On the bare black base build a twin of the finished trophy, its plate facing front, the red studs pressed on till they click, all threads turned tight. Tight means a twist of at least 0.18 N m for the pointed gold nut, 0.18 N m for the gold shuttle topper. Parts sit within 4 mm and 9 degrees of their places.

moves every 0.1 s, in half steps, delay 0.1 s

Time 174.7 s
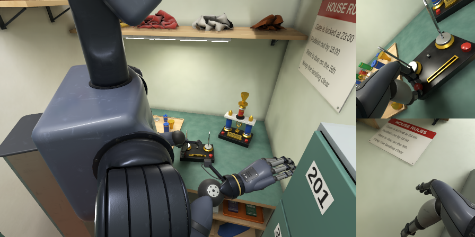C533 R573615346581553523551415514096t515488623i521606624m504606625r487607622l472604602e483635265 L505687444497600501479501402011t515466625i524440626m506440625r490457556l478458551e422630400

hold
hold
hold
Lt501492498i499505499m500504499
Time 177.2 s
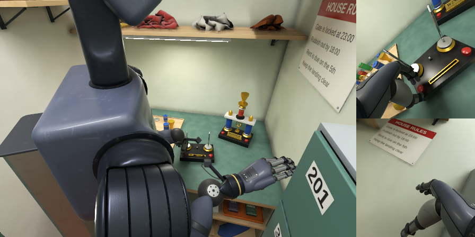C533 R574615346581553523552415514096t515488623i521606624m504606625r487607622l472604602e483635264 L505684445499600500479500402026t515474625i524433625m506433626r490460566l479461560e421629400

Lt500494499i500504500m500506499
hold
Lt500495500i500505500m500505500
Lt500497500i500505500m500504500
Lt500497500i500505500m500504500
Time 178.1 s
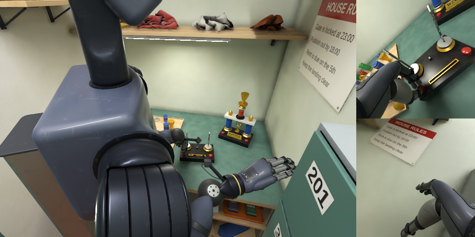C533 R574615346581553523551415514096t515488623i521606624m504606625r487607622l472604602e483635264 L505684445499600500479500402003t515463624i524445626m506446625r490460566l479461560e421629400

Lt500496500i500505500
L500502500t500496500
L500510500t500498500i500501500
L500514500t500492497i499505498m499504498r500500499l500500499
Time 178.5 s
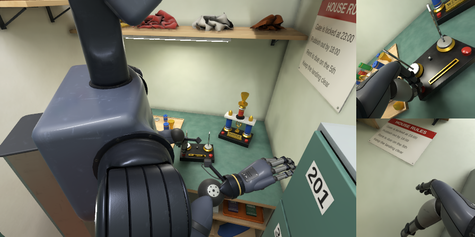C533 R573615346581553523551415514096t515488623i521606624m504606625r487607622l472604602e483635264 L505685445500600501479500402000t515460625i524449626m506450625r490460566l479461560e422629400

L498520499t502482493i497510496m499508496r500500497l500500497
L499524497498498499500t503475489i496512495m499512495
L498528499t502481492i498508496m500508497r500500497l501500497
L497530501t502488496i499506498m500504499r500500497
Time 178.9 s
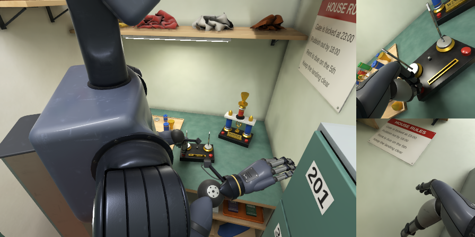C533 R573615345581553523551415514096t515488623i521606624m504606625r487607622l472604602e483635264 L505685445501600501480501402000t514458624i523451625m506453623r491460563l479461557e422630399

Lt502493498i500503499m500501500l500499498
Lt501494498r499499499
Ll500500501
Lr500500501
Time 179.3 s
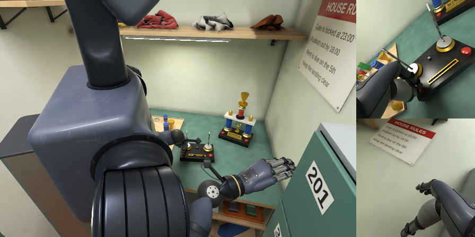C533 R573615345581553523551415514096t515488623i521606624m504606625r487607622l472604602e483635264 L506685445501600501480501402000t514459624i524451625m506453623r490459561l479460555e422630399

Lm500500501
hold
L497524501t502495499i499501500m500499501r500500501
L496514500t501502500i501495501m501492502r500500502l500500502
L496502500t501509500i500493499m501489501
L497490501t500512501i500488500m500489502r500500502
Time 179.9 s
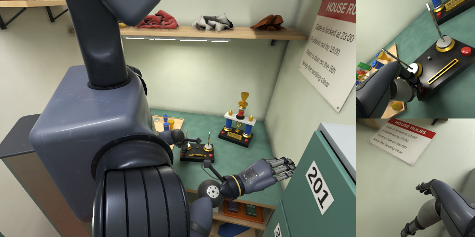C533 R573615346581553523551415514096t515488623i521606624m504606625r487607622l472604602e483635264 L505685444500600500480500402000t515459624i524449626m506451623r490459563l479461557e422630399

L497474503t500511501i500488500m500485503r500500502l500500502e493494510
L494458504t500505500i500492500m500491501
L478456519t500501500m500496500r500500501
L460464541500502500500
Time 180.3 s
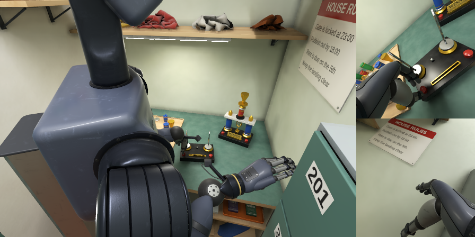C533 R574615346581553523551415514096t515488623i521606624m504606625r487607622l472604602e483635265 L504679446500600500480500402019t515471624i523437625m506436625r490459565l479461559e419628401

L443474558
L434484565
L431488566e445456530
L430490568500502500500
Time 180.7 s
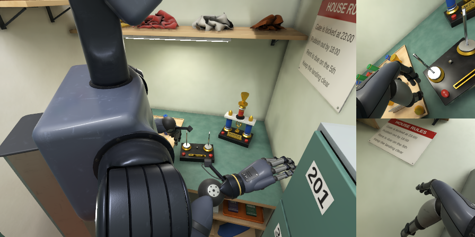C533 R573615346581553523551415514096t515488623i521606624m504606625r487607622l472604602e483635264 L491674458500600500479500402019t515470624i523437625m506436625r490459566l479461560e408620408

L432490568
L432490568
L434498565
L438508560e470462519
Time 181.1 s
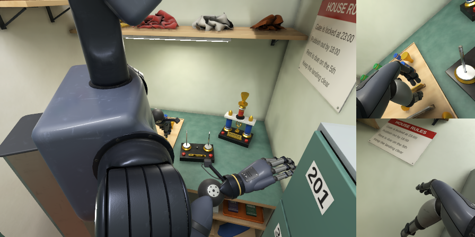C533 R574615346581553523551415514096t515488623i521606624m504606625r487607622l472604602e483635264 L477672473500600500478500402019t515470624i523437625m506436625r490459566l479461560e399610413

L454520545
L476528524
L492526508
L497518501502502501500
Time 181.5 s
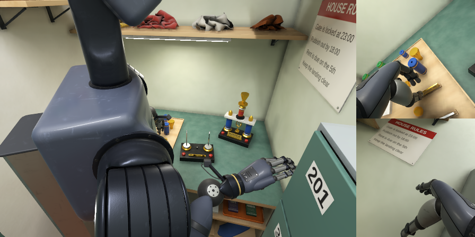C533 R573615346581553523551415514096t515488623i521606624m504606625r487607622l472604602e483635264 L468676481500600500478500402019t515470624i523437625m506436625r490459566l479461560e397608414

hold
L500502500500500500500
hold
hold
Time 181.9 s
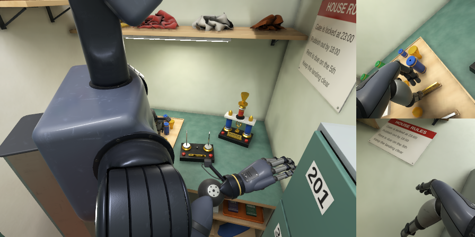C533 R573615346581553523551415514096t515488623i521606624m504606625r487607622l472604602e483635265 L468678481500600500477500403019t515470624i523437625m506436625r490459566l479461560e397608414

hold
L501520498
L501538498
L498544499
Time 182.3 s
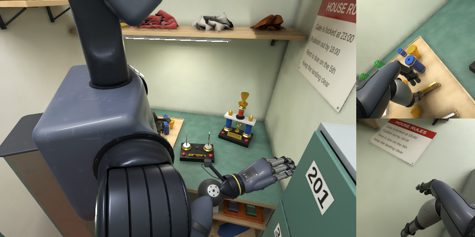C533 R573615346581553523551415514096t515488623i521606624m504606625r487607622l472604602e483635265 L468682481500600500477500403019t515470624i523437625m506436625r490459566l479461560e398610413

L500538500
L500530500
L500522500
hold
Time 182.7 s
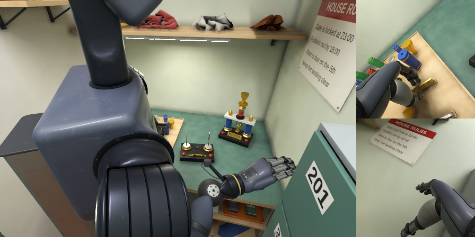C533 R573615346581553523552416514096t515488623i521606624m504606625r487607622l472604602e483635265 L468689481500600500477500403019t515470624i523437625m506436625r490459566l479461560e401613412

hold
L498500499
hold
Lt500495500i500504500m500504500
Lt500494500
Lt500494500i500505500m500504500
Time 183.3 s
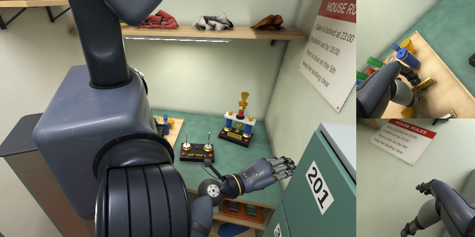C533 R573615346581553523551415514096t515488623i521606624m504606625r487607622l472604602e483635265 L468689481500600500477500403014t515468624i523439625m506438625r490459566l479461560e401613412

Lt500495500i500505500m500505500
Lt500495500i500505500
Lt500495500i500505500m500505500
Lt500495500i500505500m500505500
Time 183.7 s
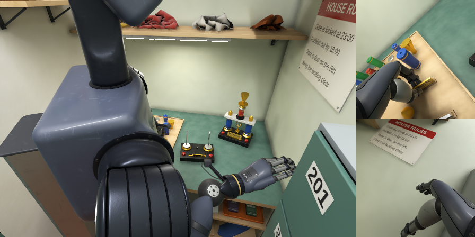C533 R573615346581553523551415514096t515488623i521606624m504606625r487607622l472604602e483635265 L468689481500600500477500403003t515462625i524444626m506443625r490459566l479461560e401613412

Lt500500499i500500499m500505500
Lt501489496i499505498m500503498l500500499
Lt502479491i498509496m500506495r500500497l500500497
Lt503472487i497512495m499510493l501500497
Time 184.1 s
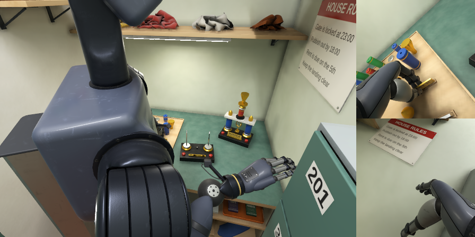C533 R573615346581553523551415514096t515488623i521606624m504606625r487607622l472604602e483635265 L468689481500600500477500403000t515461624i524446625m506446625r490460566l478461559e401613412

L500492500t503474489i497513495r500500497
L500482500r500500497l501499498
L500470500l500500498
L500460500r500500497l500500498e484480511
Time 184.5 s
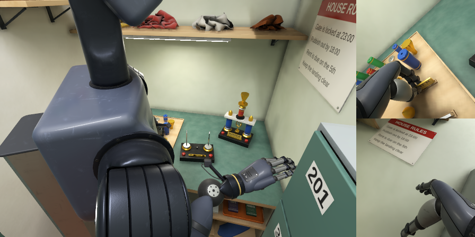C533 R574615346581553523552415514096t515488623i521606624m504606625r487607622l472604602e483635265 L468687481500600500478500403000t515459624i524446626m505445625r491460561l479460555e400612412

L500460500l500500498e484478511
L500466500i496513494r499500497l500499498e488484508
L500478500
L500488500
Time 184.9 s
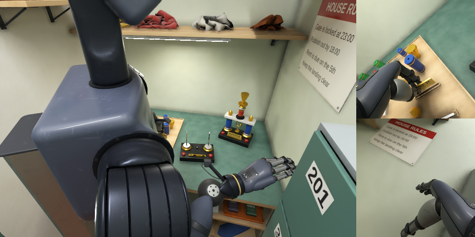C533 R573615346581553523552416514096t515488623i521606624m504606625r487607622l472604602e483635265 L468679481500600500477500403000t515459624i523446626m505445625r490460558l479460553e397608414

Lr500499499l500499498
hold
hold
L505476494r500499499
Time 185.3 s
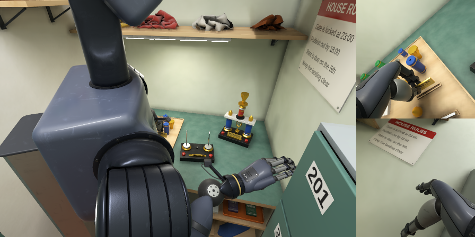C533 R573615346581553523551415514096t515488623i521606624m504606625r487607622l472604602e483635265 L468678481500600500477500403000t515459624i522445626m505445625r490459557l478458551e397608414

L510456483
L522456455501498498500
L535470426501496498500e505518465
L545480413501494498500e514530458
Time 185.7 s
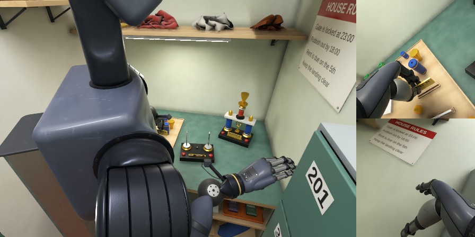C533 R573615346581553523551415514096t515488623i521606624m504606625r487607622l472604602e483635265 L471671474501600500479500402000t515459624i522445626m505445625r490458556l478458551e396609410

L549486410501494498500e522536455
L554488413501494498500e532542457
L563488418500494500500e543546462
L575488430500496500500e560552474
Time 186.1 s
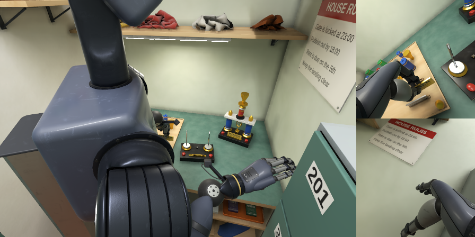C533 R573615346581553523552416514096t515488623i521606624m504606625r487607622l472604602e483635265 L483667455502600502483502401000t515459624i522445626m505445625r490458556l478458551e403618400

L585488446501496498500e575556483
L593490463501494498500e590558494
L600490477501494498500e603554504
L602494487501494498500e605544514
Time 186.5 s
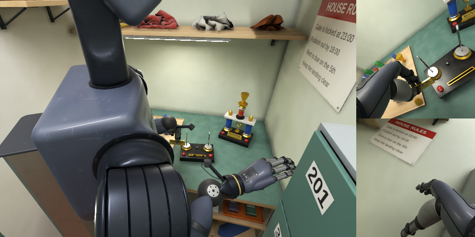C533 R573615346581553523552415514096t515488623i521606624m504606625r487607622l472604602e483635265 L502665445503600503487503401000t515459624i522445626m505445625r490458556l478458551e422630399

L600504492e598530535
L585530496500496500500e578518532
L564552500501496498500
L536554498
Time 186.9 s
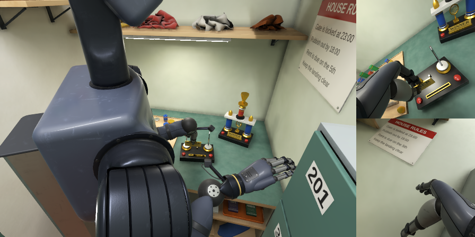C533 R574615346581554523552416514096t515488623i521606624m504606625r487607622l472604602e483635265 L522669443503600504491504400000t515459624i522445626m505445625r490458556l478458551e439635403

L512544497
L503526499
L499514502
L499506502
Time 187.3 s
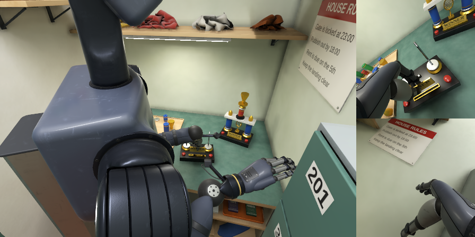C533 R573615346581553523551415514096t515488623i521606624m504606625r487607622l472604602e483635265 L525677443504600504491504400000t515459624i522445626m505445625r490458556l478458551e441635402

hold
Lt503476489i498514494r500499500
hold
hold
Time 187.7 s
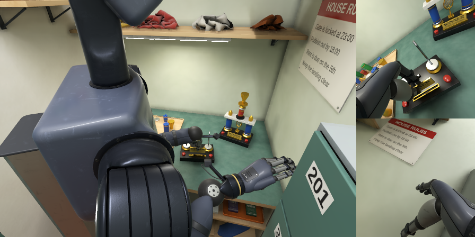C533 R574615346581553523552416514096t515488623i521606624m504606625r487607622l472604602e483635265 L525677443504600504491504400000t515459624i523446626m505445625r490458556l478458551e441635402

L499504497501500494500
L498512495499500488500
L496516494499500488500
L495518496500500489500
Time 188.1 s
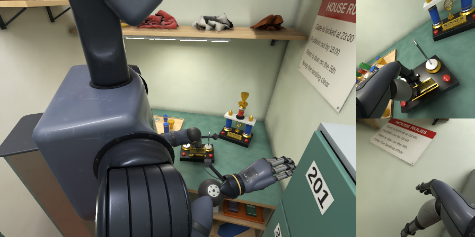C533 R574615346581553523552416514096t515488623i521606624m504606625r487607622l472604602e483635265 L525679443509600503491504400000t515459624i523446626m505445625r490457556l478458551e437635401

L499514497
L501510498
L500508500
L498506499
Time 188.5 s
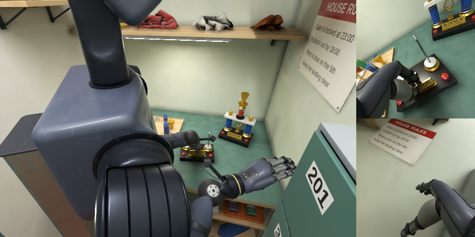C533 R573615346581553523551415514096t515488623i521606624m504606625r487607622l472604602e483635265 L525682442513599503492505400000t515459624i523446626m505445625r490457556l478458551e436634400

L496504500
L496502500499500502500
L500502500499500506500e505498518
L503502499500500509500e511498525
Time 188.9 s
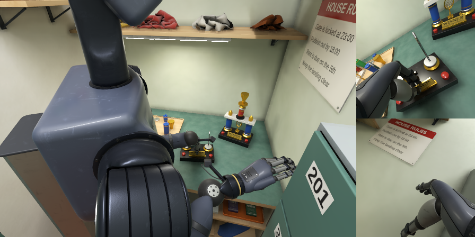C533 R573615346581553523551415514096t515488623i521606624m504606625r487607622l472604602e483635265 L524683442512599503492504400000t515459624i523446626m505445625r490457556l478458551e436634401

L504502500500500509500
L504502500500500509500
L503500499
hold
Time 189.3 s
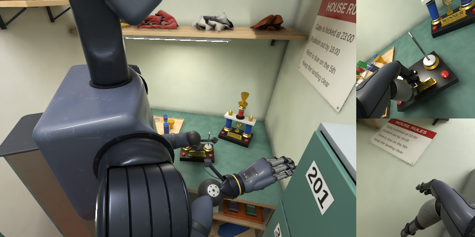C533 R574615346581553523552416514096t515488623i521606624m504606625r487607622l472604602e483635264 L524683442505600504491504400000t515459624i523446626m505445625r490457556l478458551e439634403

hold
hold
L502504501
L503508499
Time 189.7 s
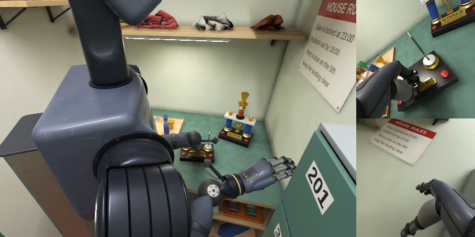C533 R573615346581553523551415514096t515488623i521606624m504606625r487607622l472604602e483635264 L524683442505600504491504400000t515459624i523446626m505445625r490457556l478458551e439635403

L501506498
L500502500
hold
hold
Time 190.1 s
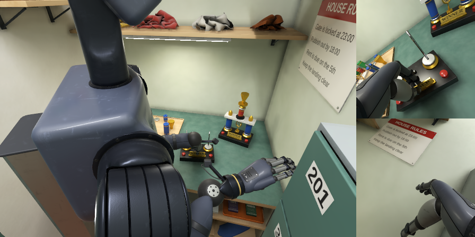C533 R573615346581553523551415514096t515488623i521606624m504606625r487607622l472604602e483635264 L525684442505600504491504400000t514459624i523446626m505445625r490457556l478458551e439635403

Lt502482493i498511496m500508497
Lt500494498i500504499m500503499
Lt500501500i500499500m500499500
Lt500502500i500498500m500498500
Lt500503500i500497500m500497500
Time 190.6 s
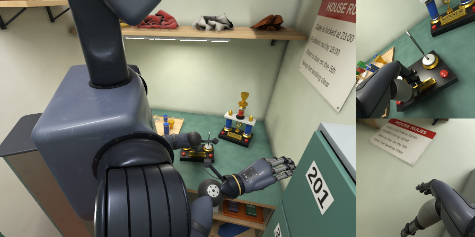C533 R573615346581553523551415514096t515488623i521606624m504606625r487607622l472604602e483635264 L525684442505600504491504400001t514461625i523444626m505444625r490457556l478458551e439635403

Lt500504500i500496500m500496500
Lt500510500i500492500m500492500r500501502l500501504
L500498500t501508500m500494500r500502506l500501503
Lm501496500r500500505l501502506
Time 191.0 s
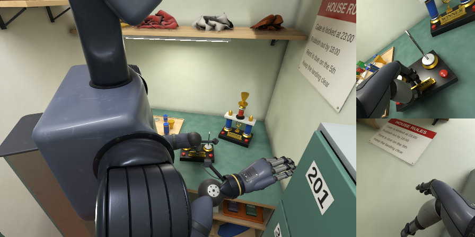C533 R574615346581553523552415514096t515488623i521606624m504606625r487607622l472604602e483635264 L525685442505600504491504400015t514468624i523438626m505437625r490458558l478459553e439635403

Lr500501502l500501503
Lr500500502l500500503
Ll500500502
Lr500500502
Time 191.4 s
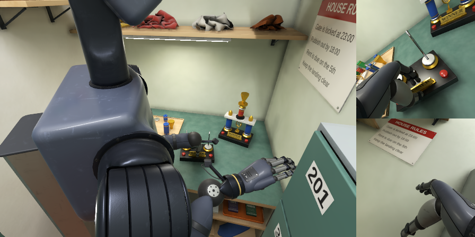C533 R574615346581553523551415514096t515488623i521606624m504606625r487607622l472604602e483635264 L525684442505600504491504400021t515471624i523435626m506435625r490459563l478460558e439635403

L500498500r500500502l501500501
Lr500500502l501500501
hold
L500494500r500501501
L500474500r500501501
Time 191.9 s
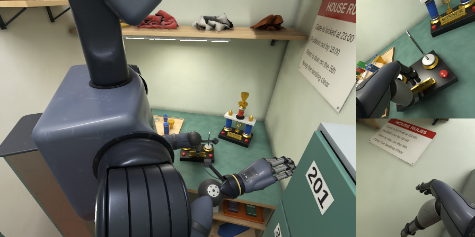C533 R574615346581553523551415514096t515488623i521606624m504606625r487607622l472604602e483635264 L525684442505600504491504400021t515471624i523435626m506435625r490459565l479461559e439635403

L500450500
L500424500
L497406501e508500517
L490400507e506498525
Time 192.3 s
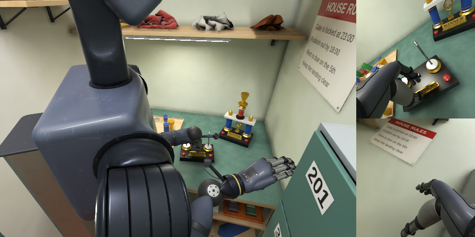C533 R573615346581553523551415514096t515488623i521606624m504606625r487607622l472604602e483635264 L525671442505600504491504400021t515471624i523435626m506435625r490460566l479461559e440635405

L478404519499502502500e502494529
L457422538499504502500e479488532
L437446553499504502500e454480534
L424470562499504502500e434474530
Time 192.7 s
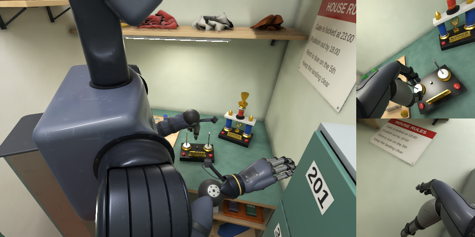C533 R574615346581554523552416514096t515488623i521606624m504606625r487607622l472604602e483635265 L518653448505600503490504401021t515471624i523435626m506435625r490460566l479461559e435632411

L421484565499504502500e427468522
L420490567499504502500e425464517
L420490567499504502500e426460513
L419490569499504502500
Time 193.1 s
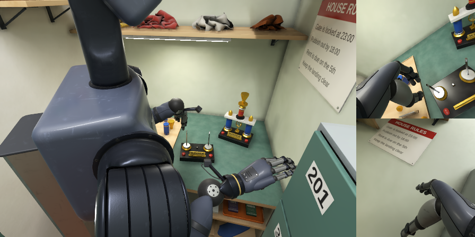C533 R573615346581553523551415514096t515488623i521606624m504606625r487607622l472604602e483635264 L501649462504600502486503401021t515471624i523435626m506435625r490460566l479461559e419624415

L419490569499504502500
L419490569501504503500
L420490567501504503500
L420490567499504502500
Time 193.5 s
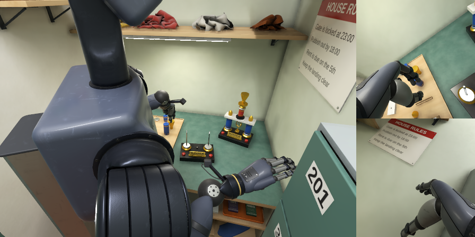C533 R573615346581553523551415514096t515488623i521606624m504606625r487607622l472604602e483635264 L483647477502600501483502401021t515471624i523435626m506435625r490460566l479461559e406616415

L419490569499504502500e456460505
L419492569499504502500e460460506
L420496567e468464503
L426516563501502503500
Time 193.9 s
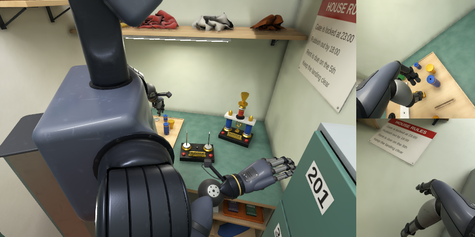C533 R573615346581553523551415514096t515488623i521606624m504606625r487607622l472604602e483635264 L465645492501600500480500402021t515471624i523435626m506435625r490460566l479461559e398608417

L434540556501504503500
L455568537
L477584518
L493574506
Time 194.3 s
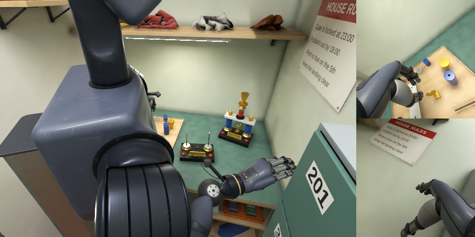C533 R573615346581553523551415514096t515488623i521606624m504606625r487607622l472604602e483635264 L453655502500600500478500402021t515471624i523435626m506435625r490460566l479461559e397608415

L500550500
L501528498
L501514498500500500500
L501506498
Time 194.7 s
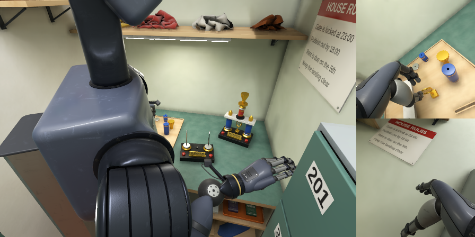C533 R574615346581553523552416514096t515488623i521606624m504606625r487607622l472604602e483635264 L453665503500600500478500402021t515471624i523435626m506435625r490460566l479461559e399610414

hold
L500500500
hold
L500502500
L500520500
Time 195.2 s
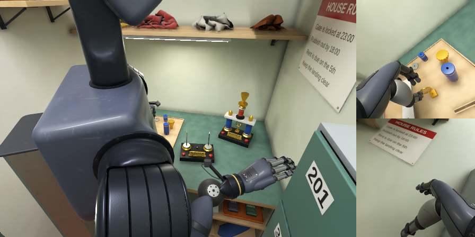C533 R574615346581553523551415514096t515488623i521606624m504606625r487607622l472604602e483635264 L453666503500600500478500402021t515471624i523435626m506435625r490460566l479461559e399610414

L500538500
L500544500500498500500
L501540498
L501530498
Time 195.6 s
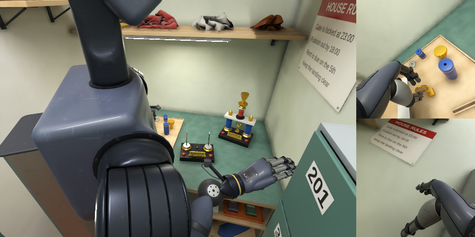C533 R573615346581553523552416514096t515488623i521606624m504606625r487607622l472604602e483635264 L453674503500600500479500402021t515471624i523435626m506435625r490460566l479461559e402613413

L498522499
L498512499
hold
hold
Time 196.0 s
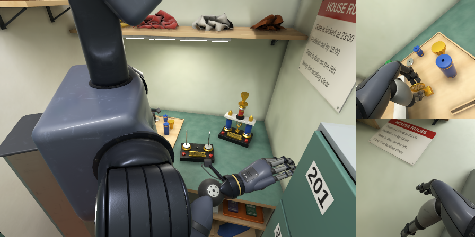C533 R573615346581553523551415514096t515488623i521606624m504606625r487607622l472604602e483635264 L452677503500600500479500402021t515471624i523435626m506435625r490460566l479461559e403614413

Lt500496500i500506499m500504500
Lt500495500i500507499
Lt500495500i500506500m500505500
Lt500495500i500504500m500505500
Lt500496500i500505500m500505500
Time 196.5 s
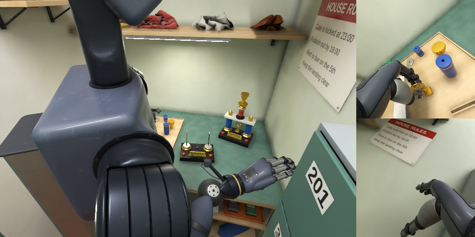C533 R573615346581553523551415514096t515488623i521606624m504606625r487607622l472604602e483635264 L452677503500600500479500402008t515465625i524442626m506441625r490460566l479461559e403614413

Lt500495500i500505500m500505500
Lt500495500i500505500m500505500
Lt500499500i500504500m500505500
Lt500494498i499503499m500502499
